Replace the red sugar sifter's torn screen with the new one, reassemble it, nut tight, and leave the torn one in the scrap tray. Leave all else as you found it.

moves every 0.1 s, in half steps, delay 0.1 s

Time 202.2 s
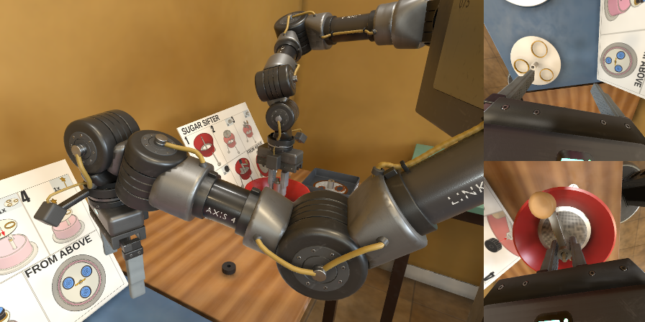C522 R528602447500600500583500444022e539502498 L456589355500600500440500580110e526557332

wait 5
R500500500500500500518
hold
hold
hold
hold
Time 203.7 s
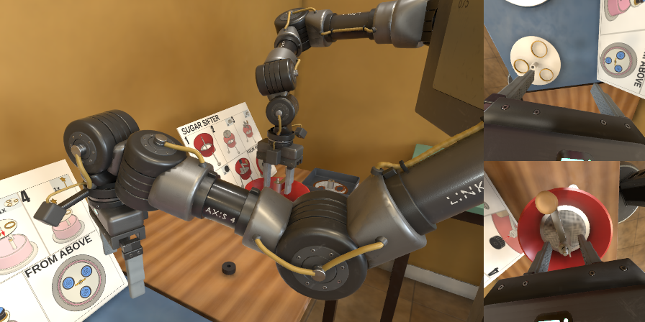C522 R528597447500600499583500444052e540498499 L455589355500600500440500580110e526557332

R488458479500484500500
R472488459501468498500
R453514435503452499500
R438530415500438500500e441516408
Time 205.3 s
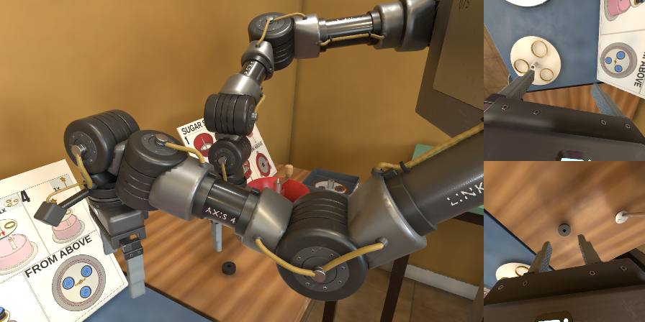C522 R497611403500600500582500557052e518505447 L456589355500600500440500580110e526558332

hold
R500504500
R501522503
R501544503
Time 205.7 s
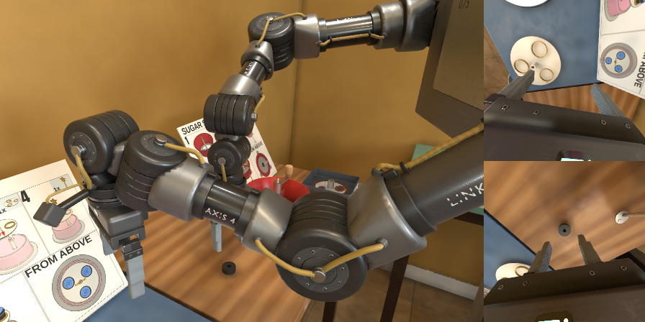C522 R497611403500600500582500557052e518505447 L455589355500600500440500580110e526558332

R501564503
R499572502
R499562502
R500546500
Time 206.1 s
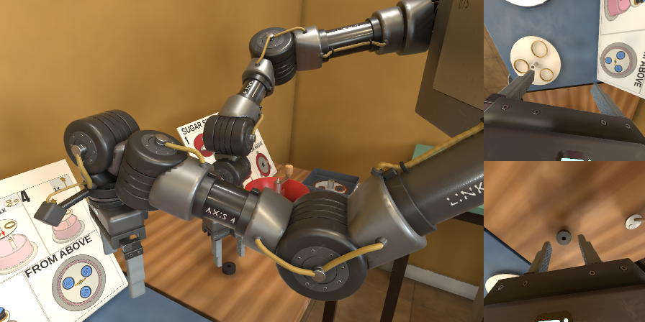C522 R497623403501600500582499557052e520514444 L455589355500600500440500580110e526558332

R500524500
hold
hold
R502500501500500500460
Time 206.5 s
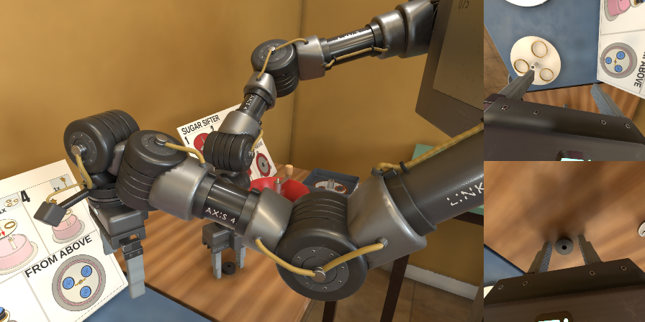C522 R497630403500600500582500557052e521519442 L456589355500600500440500580110e526558332

R500500500500500500460
R500500500500500500460
R500498500500500500460
R502498501500500500469
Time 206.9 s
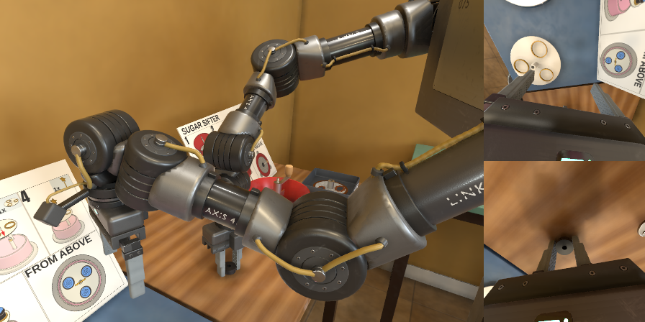C522 R497630403500600500582500557030e521519442 L455589355500600500440500580110e526558332

hold
R500500500
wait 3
R502474501500498500500
R503446503500496500500
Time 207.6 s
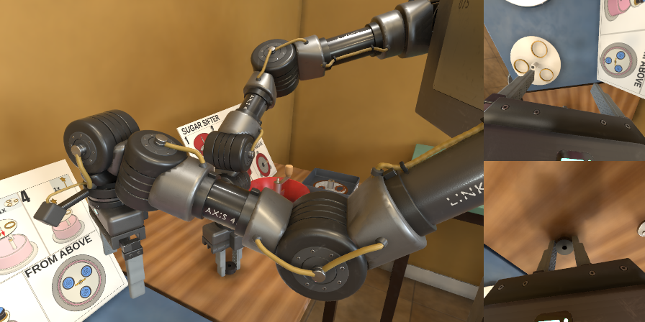C522 R497629404500600500582500557030e521519442 L455589355500600500440500580110e526558332

R511418518500492500500
R524406534500486500500
R535402550500484500500
R544406564501482498500
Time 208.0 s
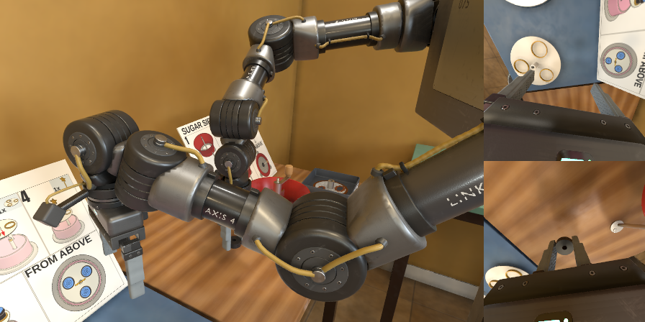C522 R500612408499600500577501563030e519506451 L455589355500600500440500580110e526558332

R550412570499482497500
R554416576501482498500
R557422579501482498500
R557428581501482498500
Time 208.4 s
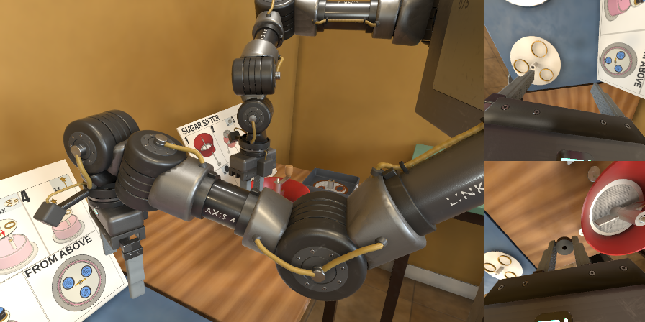C522 R511593423499600500568501573030e522490469 L455589355500600500440500580110e526558332

R559436586501484498500
R561448587501484498500e555450585
R554480576501484498500e548476569
R543512559501488498500
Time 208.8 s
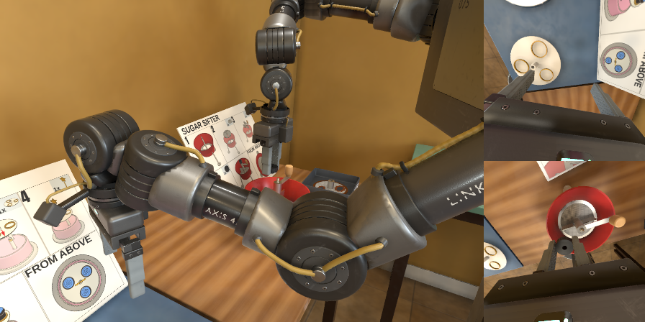C522 R523581441499600500559501581030e533478488 L456589355500600500440500580110e526558332

R526536534501492498500
R508542513501494498500
R499528502
hold
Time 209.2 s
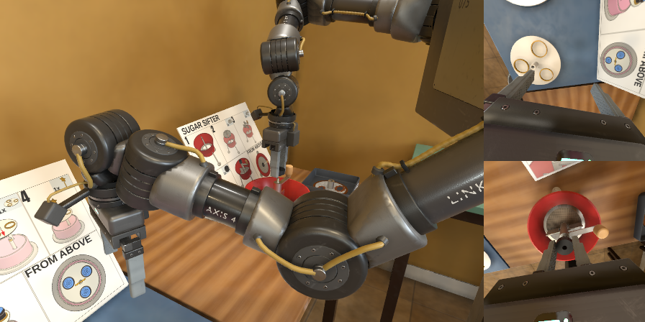C522 R527588447501600500554500584030e537482496 L456589355500600500440500580110e526557332

hold
R502500501
hold
R500504500
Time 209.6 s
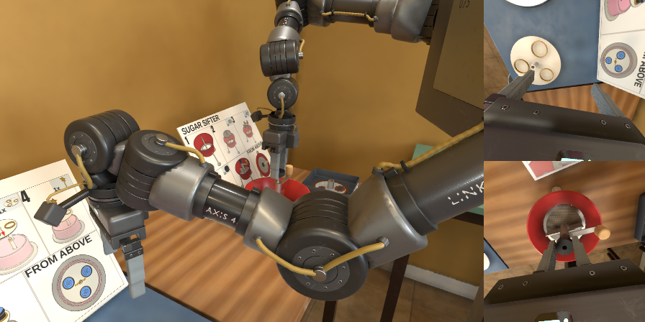C522 R527588447500600500554500584030e537483495 L456589355500600500440500580110e526557332

R500508500
R500508500
R502508501
R503508499
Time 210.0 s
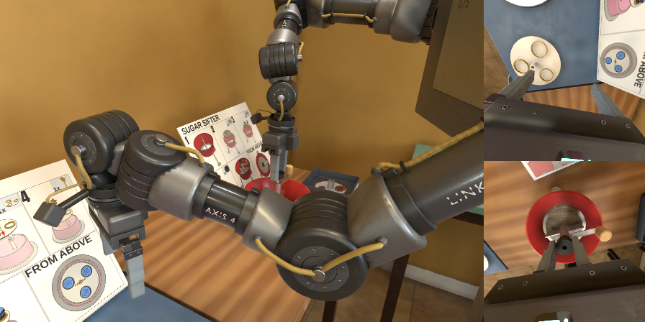C522 R527590447500600500554500584030e537484495 L455589355500600500440500580110e526557332

R501508498
R500506500500500500500
hold
hold
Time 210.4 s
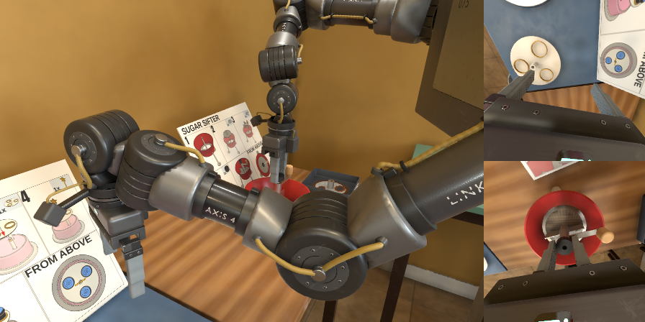C522 R527591447500600500554500584030e537485495 L455589355500600500440500580110e526557332

hold
R502502501500546500500
R502506501500590500500e500508500
R502506501500608500500
R502506501500610500500
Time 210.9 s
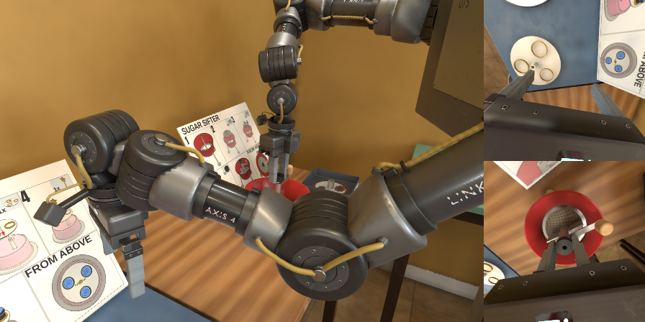C522 R527591447500600500578500563030e537486496 L456589355500600500440500580110e526557332

R500506500500614500500
R500506500500612500500e501510503 Le502500501
R500506500500612500500
R500506500500612500500
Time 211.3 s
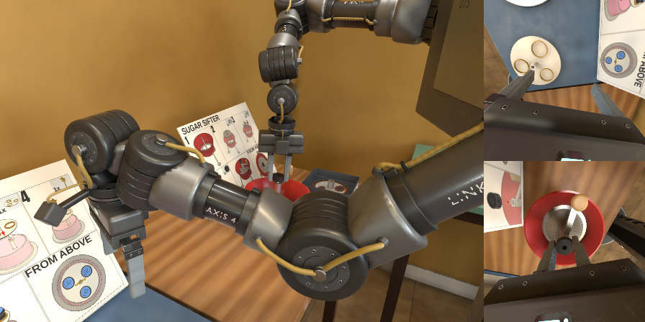C522 R528591447500600500599500487030e538488497 L456589355500600500439500580110e526557332

R500506500500612500500
R500506500500612500500e500510500
R500506500500612500500
R500506500500610500500
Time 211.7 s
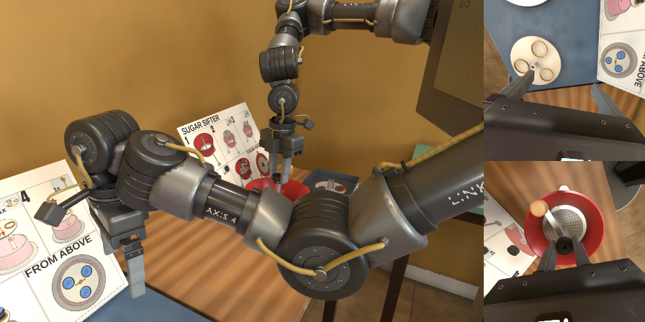C522 R528591447500600500558500419030e538489498 L456589355500600500440500580110e526557332

R500506500500610500500e499510502
R500506500500612500500
R498506499500612500500
R498506499500612500500e499510502
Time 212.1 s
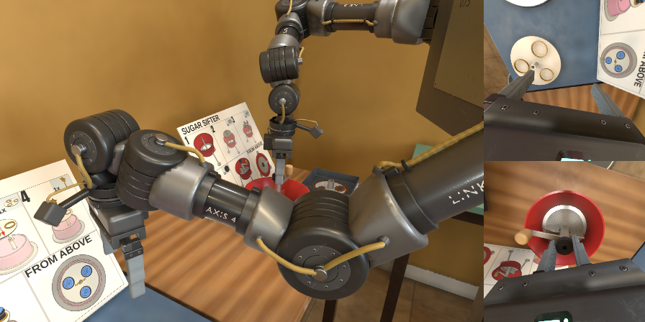C522 R528591447500600500481500402030e539491498 L456589355500600500440500580110e526557332

R499506502500612500500
R499506502500612500500
R499506502500612500500e501506504
R499506502500612500500
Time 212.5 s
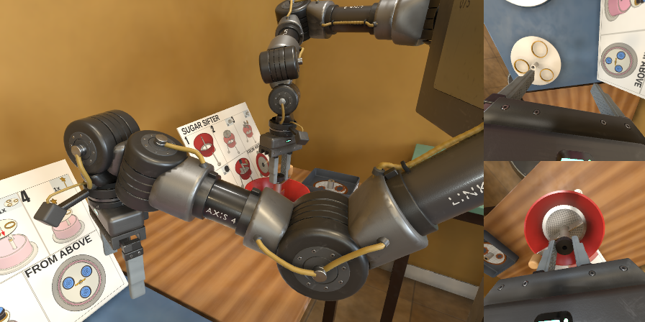C522 R528591447500600500416500446030e539493499 L456589355500600500440500580110e526557332

R499506502500610500500
R499506502498612499500
R499506502498612499500e504512501
R499506502500612500500
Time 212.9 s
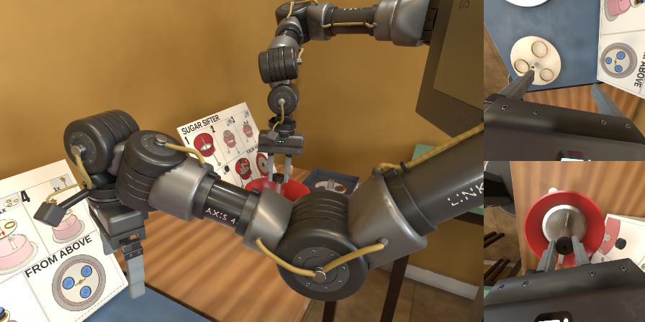C522 R528591446500600500403500525030e539494499 L456589355500600500440500580110e526557332

R499506502500612500500
R501506503498612499500e505508504
R501506503498612499500
R501506503500604500500
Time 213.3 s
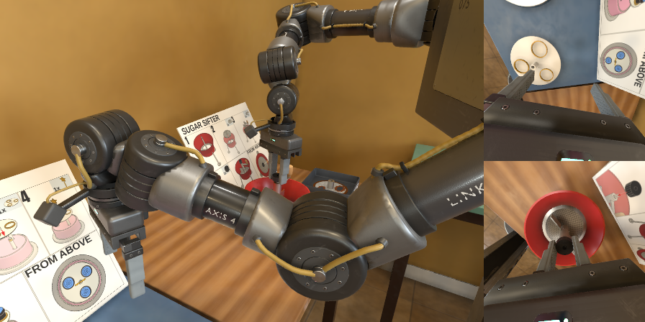C522 R527591447500600500452500588030e540495499 L456589355500600500440500580110e526557332

R502506501500566500500
hold
hold
R502506501500502500500
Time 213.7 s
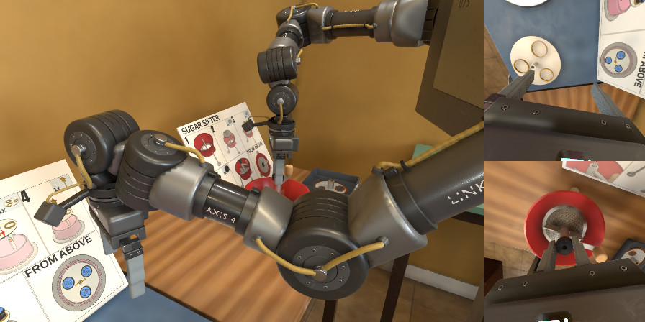C522 R527591447500600500499500600030e540496500 L456589355500600500440500580110e526557332

hold
hold
R500500500
hold
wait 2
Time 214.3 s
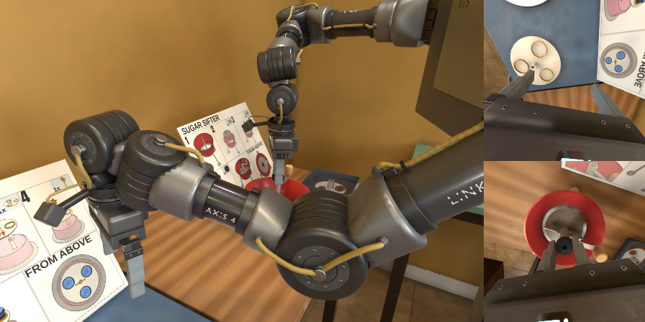C522 R527591447500600500500500600030e540496500 L456589355500600500440500580110e526557332

R500502500500496500511
R502506501500486500500
R502506501500450500500
R500502500500412500500
R500498500500392500500e497490497
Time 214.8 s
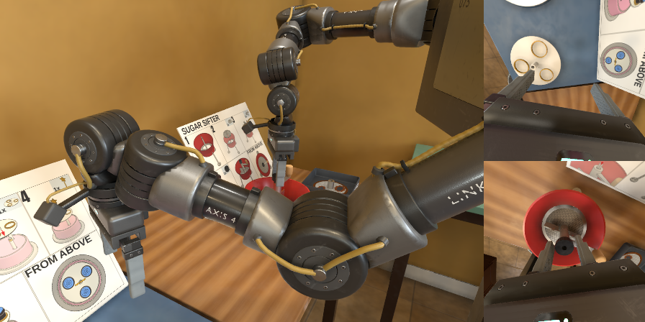C522 R527592447500600500484500599041e540497500 L456589355500600500440500580110e526557332

R500498500500388500500
R500498500500388500500
R500500500500390500500e498492499
R500500500500388500500
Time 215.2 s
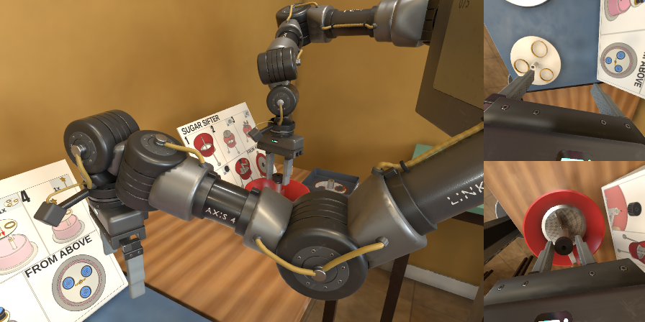C522 R527592447500600500418500557041e540496499 L456589355500600500440500580110e526557332

R500500500500388500500
R503498499500390500500e498490499
R502498501500388500500
R500498500500390500500
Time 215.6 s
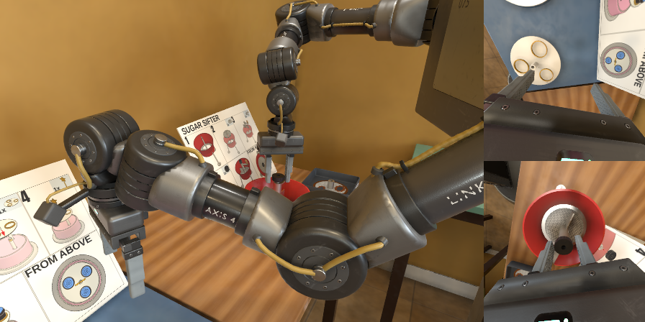C522 R527592447500600500402500478041e539494499 L455589355500600500440500580110e526557332

R500500500500390500500e496490499
R500500500500388500500
R500500500500386500500
R501500498500388500500
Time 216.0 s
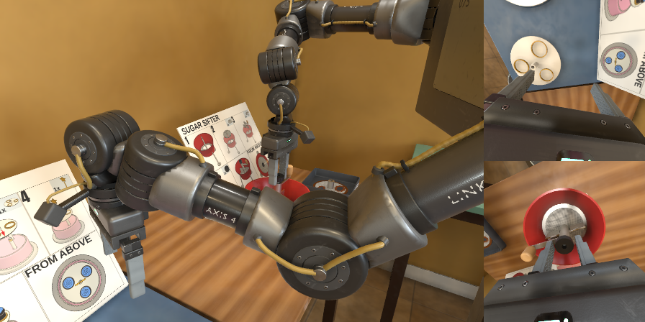C522 R527592447500600500450500414041e539492498 L456589355500600500440500580110e526557332

R501498498499390502500e497490497
R500498500498388499500
R500498500500388500500
R502500501500388500500e497492497
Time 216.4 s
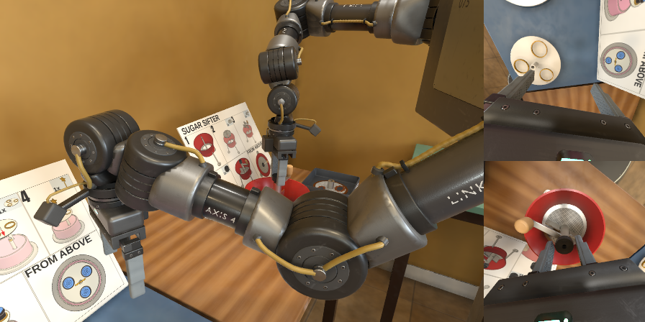C522 R527592447500600500529500404041e538491498 L456589355500600500440500580110e526557332

R502500501500390500500
R500498500500390500500
R502500501500390500500e500492500
R500498500500390500500
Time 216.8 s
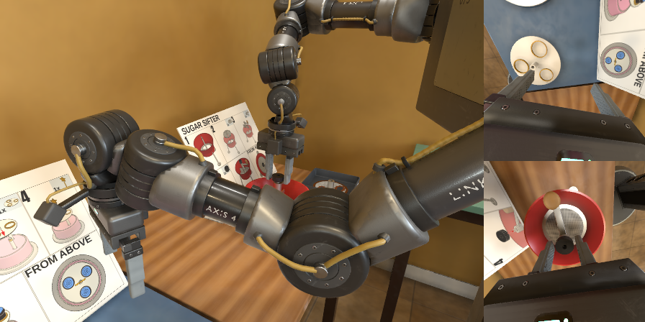C522 R528592447500600500590500456041e538489497 L456589355500600500440500580110e526556332

R500498500500396500460
R498498499498438499500
R500502500498486499500e500498500
R500500500500542500500
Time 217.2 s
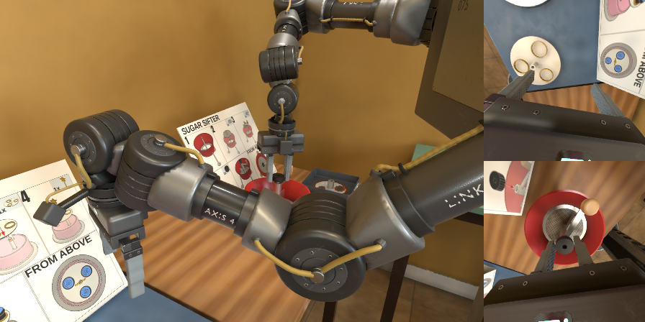C522 R528591447500600500597500522032e538488497 L455589355500600500440500580110e526558332

R500500500500584500500
R500500500500608500500e503506503
R500502500500614500500
R500502500500612500500
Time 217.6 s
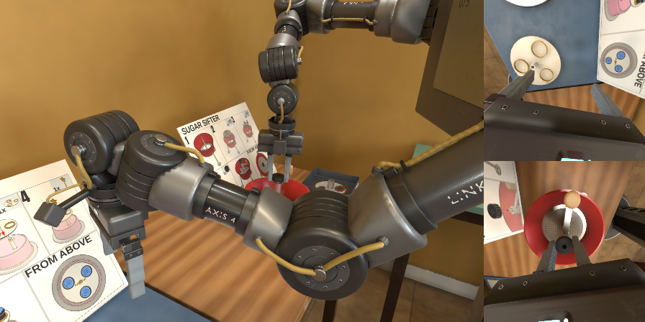C522 R528591447500600500596500472031e538488497 L455589355500600500440500580110e526557332

R500502500500612500500e500508500
R500502500500614500500
R500502500500614500500
R500502500500614500500
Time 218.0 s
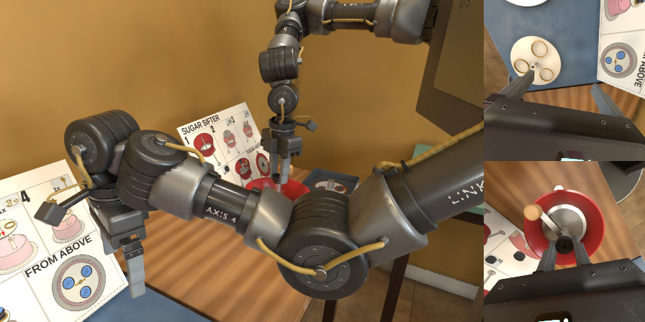C522 R528591447500600500545500411031e538490498 L456589355500600500440500580110e526557332

R500502500501612498500e498506499
R499502502501612498500
R499502502500614500500
R499502502500612500500e501504503
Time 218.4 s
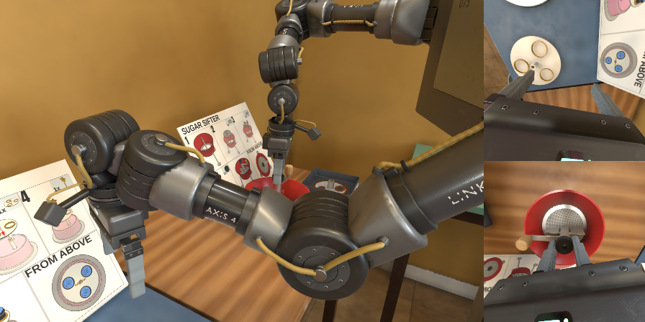C522 R528591447500600500463500407031e539492498 L456589355500600500440500580110e526557332

R499502502500612500500
R499502502500612500500
R499502502500612500500
R499502502500614500500e501504503
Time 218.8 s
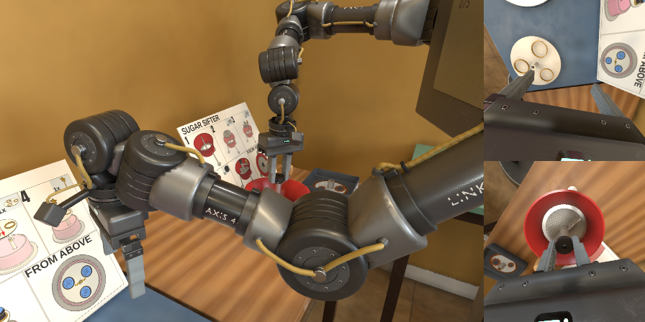C522 R528591447500600500407500464031e539493499 L456589355500600500440500580110e526557332

R499502502500614500500
R499502502500612500500
R499502502500612500500
R501502503500614500500e503508503
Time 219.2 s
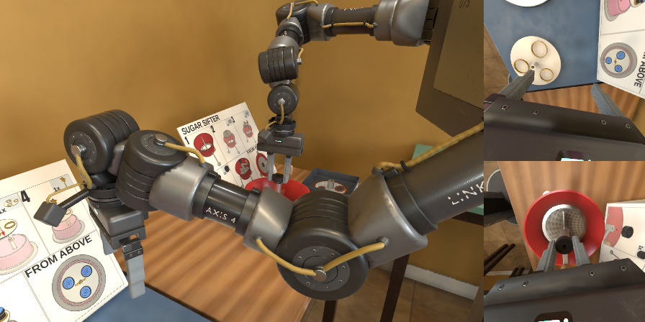C522 R528591447500600500410500544031e540495499 L456589355500600500440500580110e526557332

R501502503500612500500
R501502503500612500500
R502502501500606500500e501504503
R502502501500566500500
